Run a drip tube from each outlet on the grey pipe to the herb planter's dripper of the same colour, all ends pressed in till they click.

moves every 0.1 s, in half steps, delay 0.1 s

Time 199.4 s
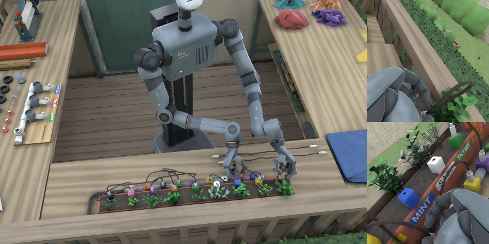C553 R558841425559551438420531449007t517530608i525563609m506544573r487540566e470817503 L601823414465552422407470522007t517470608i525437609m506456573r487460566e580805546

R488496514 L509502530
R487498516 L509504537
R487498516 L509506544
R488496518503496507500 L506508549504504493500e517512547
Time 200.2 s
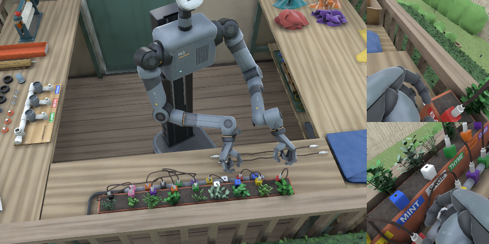C553 R553838433557560444420524445008t517529608i525564609m506544575r487540567e465819505 L604825433467561428406479526009t517471608i525436609m506456575r487460567e586809562

R491498528508486532500e499498490 L507514562519518474500
R490498530509486530500e498498489 L517516559517516473500
R489498531509484530500 L529514555517516473500
R488500533509484530500 L539512547517516473500
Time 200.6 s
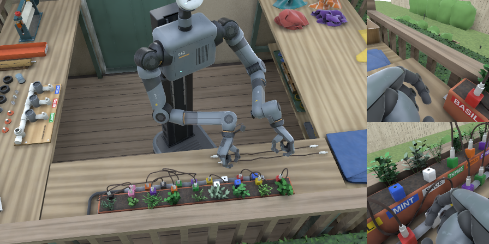C553 R550838439547575454423510438008t517529608i525564609m506544575r487540567e465818504 L607828447472576441407494535009t517471608i525436609m506456575r487460567e593809573

R485502531509486530500 L546514539519516472500e538468530
R481502528509486530500 L553514532520516473500
R480500527509486530500 L559512527519516474500
R478502526509486530500 L560512522517516473500
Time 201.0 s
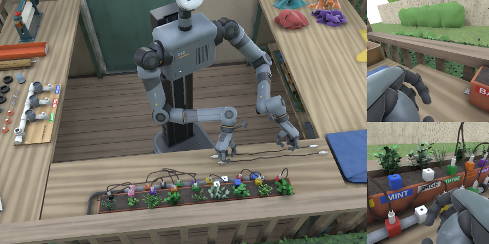C553 R547838446534587464429498429008t517529608i525564609m506544575r487540567e464818503 L617830456483588455412507546009t517471608i525436609m506456575r487460567e600803579

R478502526509484530500 L561512520517516473500
R478502524508484529500 L558510521517516473500
R476502522509486530500 L560512522519516472500
R477502521509486530500 L558512521517516473500
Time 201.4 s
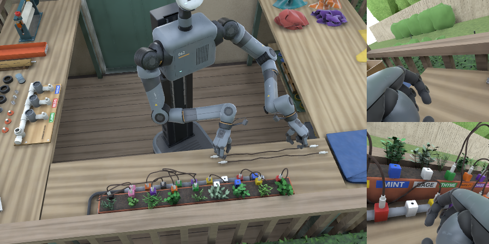C553 R541838452517595473440488421008t517529608i525564609m506544575r487540567e463818502 L630833461497595469420517558009t517471608i525436609m506456575r487460567e606796582

R478504519509486530500e504506512 L561512520517516473500
R479508517509486530500e510514535 L560512522517516473500
R482510517509486530500e514516545 L560512522517516473500
R485512516509484530500e515510539 L558514521517516473500
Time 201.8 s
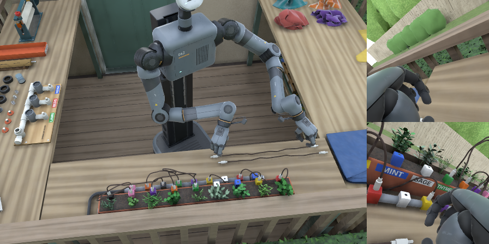C553 R536839457498598481452482414008t517529608i525564609m506544575r487540567e464819505 L643835466513597481433523570009t517471608i525436609m506456575r487460567e610791583

R488514514508484529500e514506530 L555516522519516472500
R492518509508486529500e515504521 L547520519519516472500
R493520507509486530500e516502515 L542524516517516473500
R497520505509486530500e516498508 L533528512517516473500
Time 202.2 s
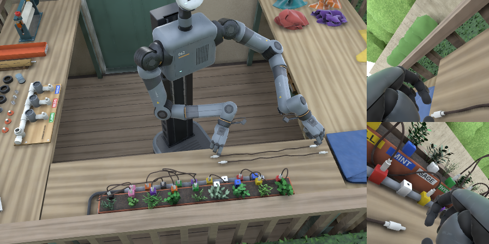C553 R532842460479597486466479408008t517529608i525564609m506544575r487540567e467821512 L656838471532594492447525581009t517471608i525436609m506456575r487460567e612787583

R501518503508484529500e516496505 L523532508517518473500
R502516501508484529500e518496502 L511532505517518473500
R502516501509486530500e519496500 L503528502516516472500
R502512501506490523500e514496500 L498520499511512479500
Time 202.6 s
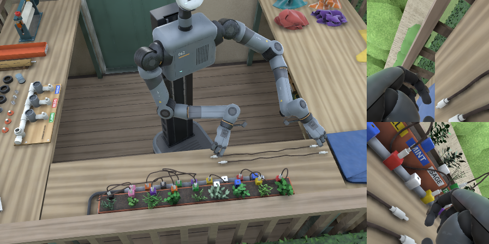C553 R531845461459591488482479404008t517529608i525564609m506544575r487540567e470820513 L662844473549587498463523590009t517471608i525436609m506456575r487460567e612787582

R500506500502494511500 L498510499507506490500
hold
R500502500
hold
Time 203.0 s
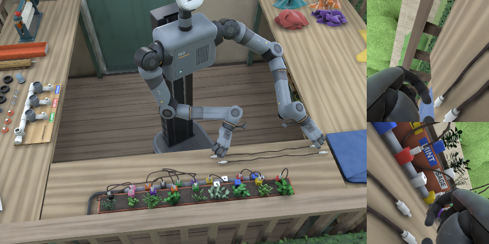C553 R531846461450586489489481403008t517529608i525564609m506544575r487540567e472820513 L662846473558582500470521593009t517471608i525436609m506456575r487460567e611789581

R498510499t500502500i500499500 L499510502t500498499i500502499
R497522498501502498500t501506498i500496498m500500498r500501498 L496522502t501494498i500506497m500500498r500500498
R495530497t500502500i500499500m500500499r500501500 L493530503t500497499i500502499m500500499r500500499
R495532497t501505498i500495498m500500498r500500498 L492530502t501494498i500505498m500500498r500500498
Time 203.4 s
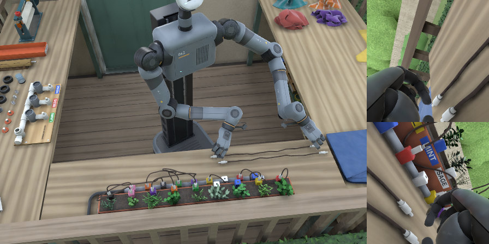C553 R531848461450586489488481403006t517531607i525562608m506544575r487540566e472820513 L662848474558582500470521593006t517469607i525438608m506456574r487460566e611789581

R497530498t499498501i500501501m500500501r500500501 L494530501t501491497i499507497m500500497r500500497
R497528501t500502499i500497499m500500501r500499500 L497526501t500502501i500498501m500500502r500500501
R500524500501502498500t499497501i500502502r500500501 L499522502
R500518500m500500501 L499518502t499508503m500500503r500500503e499500497
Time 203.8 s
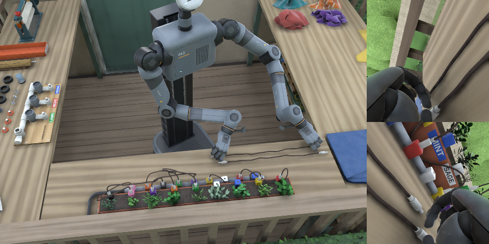C553 R530854460451586489488481403003t517533607i525560608m506544574r487540566e471820514 L661854474558582500470521593000t518462605i525444606m506456572r487460564e609793580

R500512500 L499520502t500507503i500498501
Ri500501500 L503518499t501506504
Lt500501501
hold
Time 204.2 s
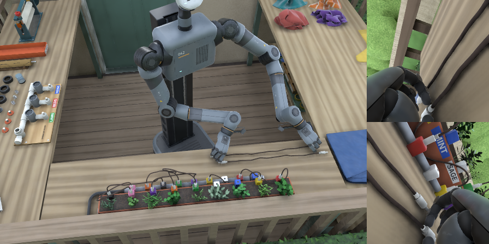C553 R530856460451587490487482403005t516531607i525561609m506544575r487540566e471820515 L661856474558582500470521593006t517470607i525438609m506456575r487460567e608793579

Rt501500501
Rt501499501
Rt502499501 Lt501499500
Rt502499501 Lt501499501
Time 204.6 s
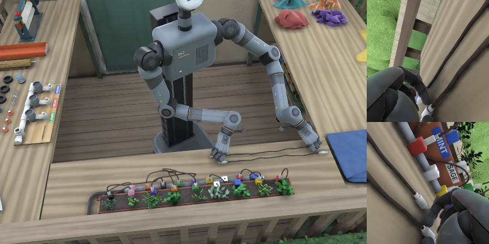C553 R530856460451587490487482403005t516531607i525562609m506544575r487540566e471820515 L661856474558582500470521593006t517470607i525438609m506456575r487460567e608793579

hold
hold
L501504498
Lt502500500
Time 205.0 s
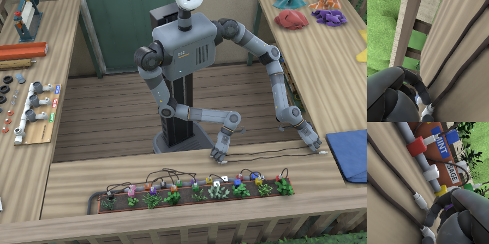C553 R530856460451587490487482403005t517531607i525562609m506544575r487540566e471820515 L661856474558582500470521593005t517469608i525438609m506456575r487460567e608793579

Rt502499501
hold
R499506497t501504500i500495500 Lt500496500i499505500
R497506498t500504500 L504504498
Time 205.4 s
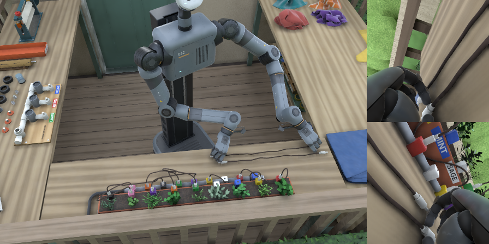C553 R530856460451587490487482403005t517531607i525562609m506544575r487540566e471820515 L661856474558582500470521593005t517469608i525438609m506456575r487460567e608793579

Rt500504500i499495500 Lt500496500i500505500
Rt500499500i500499500 Lt500501500i500500499
R498506499500500500500t501503498i500496497m500500498r500500499 Lt501496497i500504497m500500498r500500498
Rt502508496i500492495m500500497r500500497 Lt502491495i500508495m500500497r500500497
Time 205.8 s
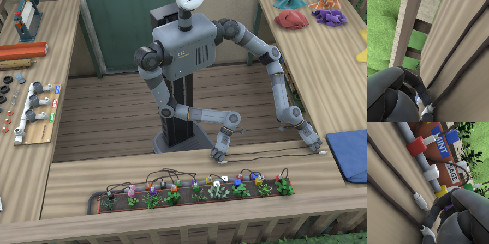C553 R530856460451587490487482403001t517534607i525558609m506544575r487540566e471820515 L661856474557582500470521593001t517466608i525442609m506456575r487460567e608793579

R498504499t502511495i499490494 Lt502489494i499510494
Rm500500497r500500497 Lt501492497i499509496m500500497r500500497
R498500499t502511496i499489495m500500497r500500497 L500500500t501495498i499506497m500500497r500500497
R498498499t502510496i499490495m500500497 L500496500t501496499i499505498m500500497r500500497
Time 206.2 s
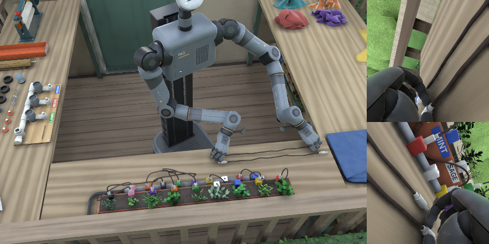C553 R530856460452587490487482403000t517534606i525557608m506544572r487540563e471821515 L661856474557582500470521593000t517465606i525442608m506456572r487460564e608793579

R498494499t502508497i499491495m500500497r500500497 L502492501m500500497r500500497
R500492500t502504499i500495497m500500497 L502490501m500500497r500500497
R500490500m500500497r500501497 L502490501m500500497
R500488500m500500497 L500490500m500500497r500499498
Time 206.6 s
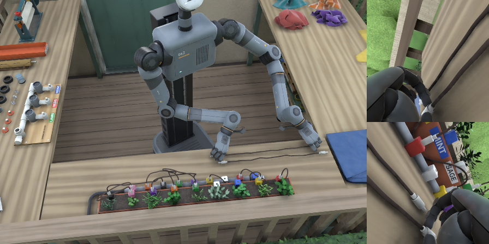C553 R530855460451587490487482403000t516535607i525557609m506544568r487540560e471821515 L661854474557582500470521593000t517466607i525442609m506456568r487460560e609792580

Rm500500497r500501498 L500492500
R497498501 Lm500499498r500499498
hold
R500502500m500501499r500501499
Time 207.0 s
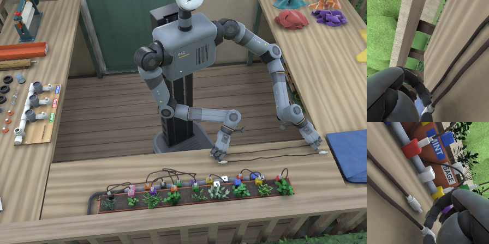C553 R530853460451587490487482403000t517534607i525557609m506544564r487542558e471820515 L661853474557582500470521593000t517466607i525442609m506456565r487459558e610791580

L500502500m500500499r500499499
R500494500497504491500t501507497i499493496 L498488499t502494497i500507496r500499500
R497478501493510478500 L496466499t502493497
R494462501491512470500t501508497i499491496 L490444501495496508500t502492497i500509495
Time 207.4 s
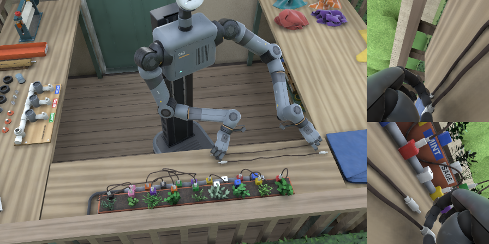C553 R530852460455589490484481403000t517534607i525557609m506545563r486543557e470821515 L661851474558582500470521593000t517466607i525442609m506455563r486458556e610791581

R496454502490512467500t502508497i499491495 L486430500487490520500
R498446503490514467500 L472424499483488527500
R499440502492514468500 L454426497483486530500e516468523
R504434501492514468500e499500502 L434438495483486530500e510478518
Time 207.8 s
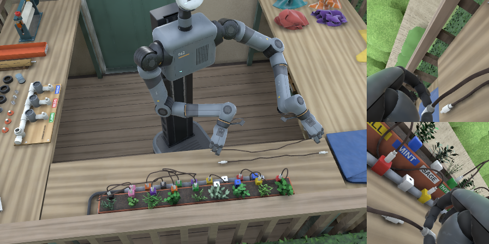C553 R530841460477596486470479407000t516534607i525556609m506545563r486543557e467822518 L656836474545589495460524588000t517466607i525443609m506455563r486457557e613785585

R506434502490514467500e502498494 L422452492481486528500t502490496i499510494e502494516
R511432502490514467500e507496493 L412470493483486530500t502488495i499512493
R514434504492514468500e514496493 L409478493483486530500t502489496i499511494
R521434504490514467500e521494497 L407484492482486531500t502492497i499509495
